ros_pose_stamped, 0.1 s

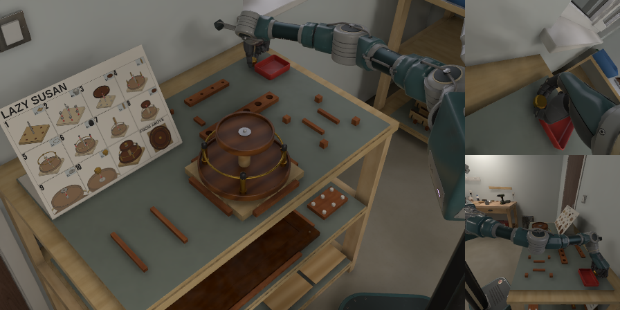R 516 -703 37, -1 0 -100, -25 -97 0, 28, tips 15 24 124, 24 67 125, 6 67 125, -10 40 65, -21 39 58. Base. Camera 507 804 1066, 4 -71 -70, -100 -5 0
pose: {position: {x: 0.5163, y: -0.7032, z: 0.0371}, orientation: {x: 0.992, y: -0.126, z: -0.003, w: 0.001}}
gripper: {position: 0.0275}
thumb: {thumb_x: 0.0148, thumb_y: 0.0241, thumb_z: 0.1242}
index: {index_x: 0.0239, index_y: 0.0666, index_z: 0.1253}
middle: {middle_x: 0.0064, middle_y: 0.0667, middle_z: 0.1249}
ring: {ring_x: -0.0095, ring_y: 0.0404, ring_z: 0.0648}
little: {little_x: -0.0213, little_y: 0.0394, little_z: 0.0583}
base: {forward: 0.0000, left: 0.0000, turn_left: 0.000}

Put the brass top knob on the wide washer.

pose: {position: {x: 0.5161, y: -0.7031, z: 0.0436}, orientation: {x: 0.992, y: -0.126, z: -0.003, w: 0.001}}
gripper: {position: 0.0117}
thumb: {thumb_x: 0.0168, thumb_y: 0.0452, thumb_z: 0.1185}
index: {index_x: 0.0222, index_y: 0.0557, index_z: 0.1226}
middle: {middle_x: 0.0055, middle_y: 0.0582, middle_z: 0.1221}
ring: {ring_x: -0.0095, ring_y: 0.0404, ring_z: 0.0618}
little: {little_x: -0.0212, little_y: 0.0393, little_z: 0.0564}
base: {forward: 0.0001, left: 0.0000, turn_left: 0.000}
